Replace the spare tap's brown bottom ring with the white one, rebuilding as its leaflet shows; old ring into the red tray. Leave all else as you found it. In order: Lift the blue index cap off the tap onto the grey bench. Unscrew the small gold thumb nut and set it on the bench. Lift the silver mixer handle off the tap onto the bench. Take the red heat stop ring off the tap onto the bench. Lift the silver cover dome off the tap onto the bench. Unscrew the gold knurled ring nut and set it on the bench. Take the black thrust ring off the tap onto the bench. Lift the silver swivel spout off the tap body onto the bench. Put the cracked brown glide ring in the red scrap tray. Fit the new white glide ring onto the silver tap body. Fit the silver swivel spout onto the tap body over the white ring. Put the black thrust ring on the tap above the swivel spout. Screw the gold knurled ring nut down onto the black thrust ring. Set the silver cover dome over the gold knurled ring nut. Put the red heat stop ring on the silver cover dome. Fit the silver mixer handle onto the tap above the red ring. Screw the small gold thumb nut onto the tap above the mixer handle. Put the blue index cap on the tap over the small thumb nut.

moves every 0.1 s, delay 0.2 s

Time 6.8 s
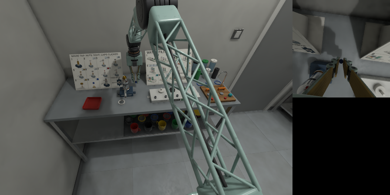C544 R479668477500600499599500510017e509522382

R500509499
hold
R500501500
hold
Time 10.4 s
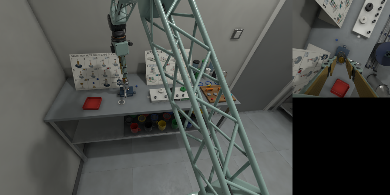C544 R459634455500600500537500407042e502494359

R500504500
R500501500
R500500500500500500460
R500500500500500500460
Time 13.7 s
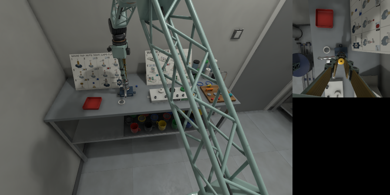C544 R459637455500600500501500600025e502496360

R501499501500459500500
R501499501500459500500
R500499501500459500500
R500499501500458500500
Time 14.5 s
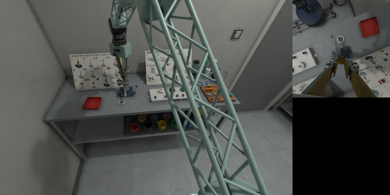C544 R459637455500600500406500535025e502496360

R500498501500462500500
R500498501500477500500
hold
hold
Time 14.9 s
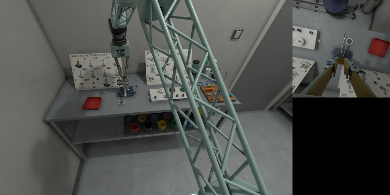C544 R459637455500600499402500479025e502496360

R500498501501500500510
hold
hold
hold
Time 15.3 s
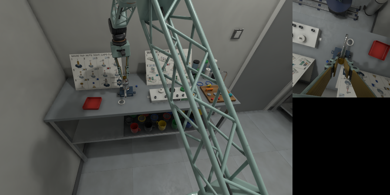C544 R459637455500600500403500477027e502496360

R500501499
R500501499500511500500
R500500500500527500500
R500500500500538500500
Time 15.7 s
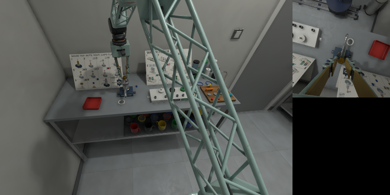C544 R459637455500600500402500478035e502496360

R500500500500541500500
R500500500500541500500
R500500500500541500500
R500500500500541500500
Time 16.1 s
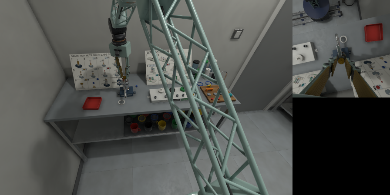C544 R459637455500600500405500532035e502496360

R500501500500541500500
R500501500500541500500
R500500500500541500500
R500500500500541500500
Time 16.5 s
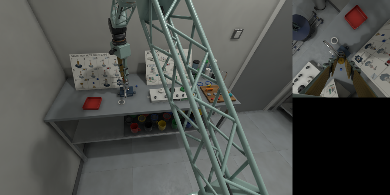C544 R459637455500600500440500580035e502496360

R500500500500541500500
R500500500500541500500
R500500500500541500500
R500500500500541500500
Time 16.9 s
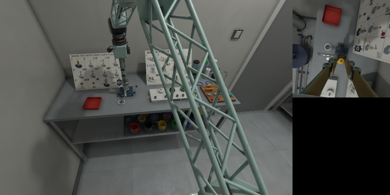C544 R460637455500600500496500600035e502496360

R500500500500541500500
R500500500500541500500
R500500500500541500500
R500501500500541500500
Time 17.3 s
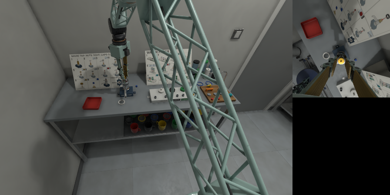C544 R460637455500600500554500584035e502496360

R500500500500541500500
R500500500500540500500
R500500500500540500500
R500500500500541500500
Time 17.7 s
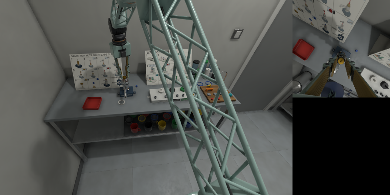C544 R460637455500600500592500539035e502496360

R500500500500541500500
R500500500500541500500
R500500500500541500500
R500500500500541500500
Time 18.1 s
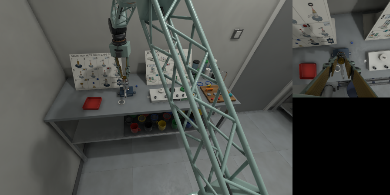C544 R460637455500600500598500480035e502496360

R500500500500541500500
R500500500500541500500
R500501500500541500500
R500501500500541500500
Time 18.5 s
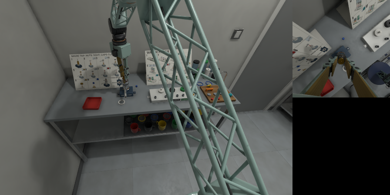C544 R460637455500600500569500428035e502496360

R500500500500541500500
R500500500500541500500
R500500500500541500500
R500500500500541500500
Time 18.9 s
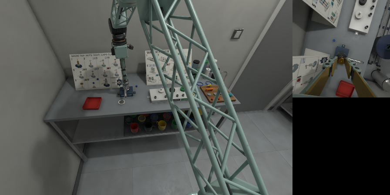C544 R460637455500600500516500401035e502497360

R500500500500541500500
R500500500500541500500
R500500500500541500500
R500500500500541500500
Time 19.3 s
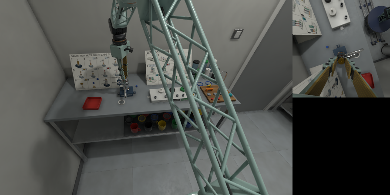C544 R460637455500600500457500410035e502497360

R500500500500531500500
R500500500500516500500
hold
hold
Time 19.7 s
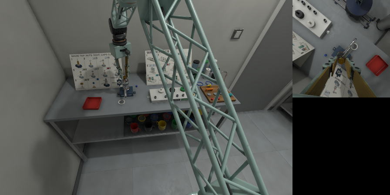C544 R460637455500600500418500442035e502496360

R500501500500499500465
hold
R500500500
hold
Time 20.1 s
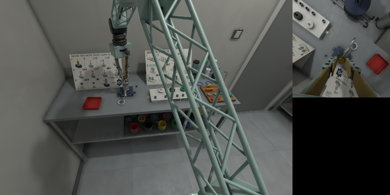C544 R460637455500600500418500443035e502496360

hold
hold
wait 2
R500499500501483500500
R500499500501466500500
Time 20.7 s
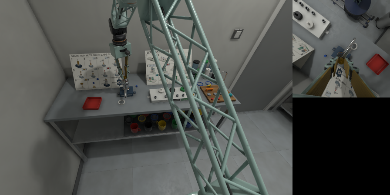C544 R460637455500600500418499443025e502496360

R500499500500459500500
R500499501500459499500
R500499500500459499500
R500499500500459500500
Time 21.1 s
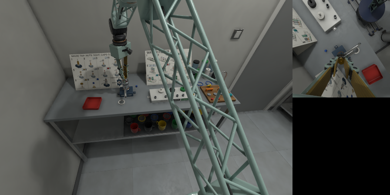C544 R459637455499600500446500416025e502496360

R500499500500459500500
R500499500500459500500
R500499500500459500500
R500499500500459500500
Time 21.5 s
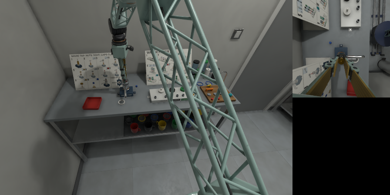C544 R459637455500600500503500400025e502497360

R500499500500459500500
R500499500500459500500
R500499500500459500500
R500499500500459500500
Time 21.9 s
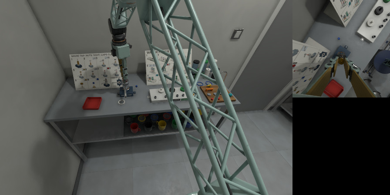C544 R459637455500600500559500419025e501496360

R500499500500459500500
R500499500500459500500
R500499500500459500500
R500499500500459500500
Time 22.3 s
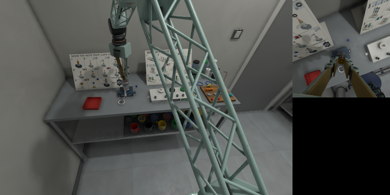C544 R459637455500600500595500467025e501496360

R500499500500459500500
R500499500500459500500
R500499500500459500500
R500499500500459500500
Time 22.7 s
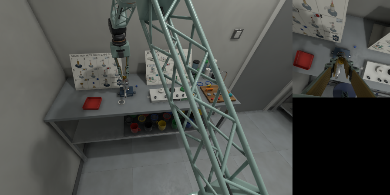C544 R459637455500600500596500527025e501496360

R500499500500459500500
R500499500500459500500
R500499500499460500500
R500499500499459500500
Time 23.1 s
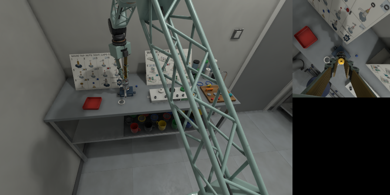C544 R459637455500600500564499577025e501496360

R500499500500459500500
R500499500500459501500
R500499500500459500500
R500499500500459500500
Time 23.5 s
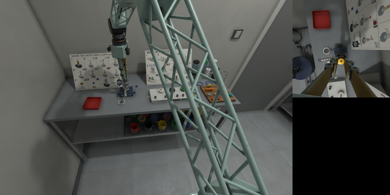C544 R459637455500600500510500600025e501496360

R500499500500459500500
R500499500500459500500
R500499500500459500500
R500499500500459500500
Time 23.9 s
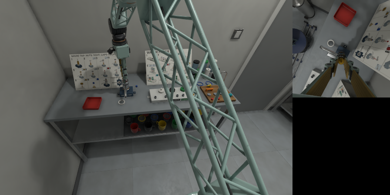C544 R459637455500600500451500587025e502496360

R500499500500459500500
R500499500500459500500
R500499500500459500500
R500498500500459500500
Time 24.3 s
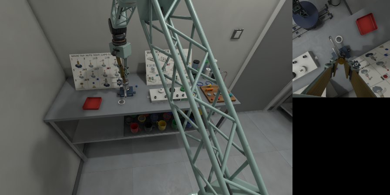C544 R459637455500600500410500545025e502496360

R500498500500461500500
R500498500500474500500
R500499500500490500500
hold
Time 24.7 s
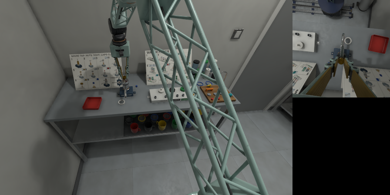C544 R459637455500600500401500486025e502496360

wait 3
R500498500
hold
hold
R500498500500500500510
R500498500500500500509
hold
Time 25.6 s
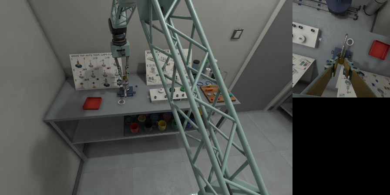C544 R459637455500600500403500478025e502496360

hold
R500500500500507500500
R500500500500523500500
R500500500500536500500
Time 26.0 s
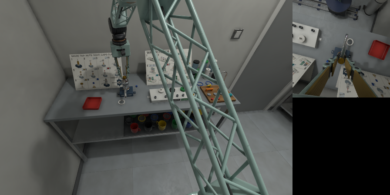C544 R459637455500600500402500479035e502496360

R500501500500541500500
R500501500500541500500
R500500500500541500500
R500500500500541500500
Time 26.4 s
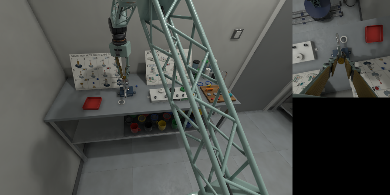C544 R459637455500600500404500529035e502496360

R500500500500541500500
R500500500500541500500
R500500500500541500500
R500500500500541500500
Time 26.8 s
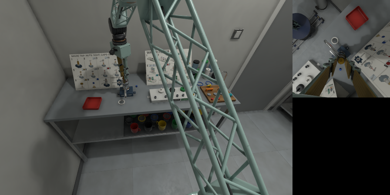C544 R459637455500600500437500578035e502496360

R500500500500541500500
R500500500500541500500
R500500500500541500500
R500500500500541500500
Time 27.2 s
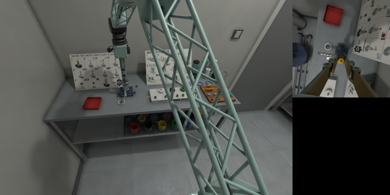C544 R459637455500600500493500600035e502496360

R500500500500541500500
R500500500500541500500
R500500500500541500500
R500500500499541500500
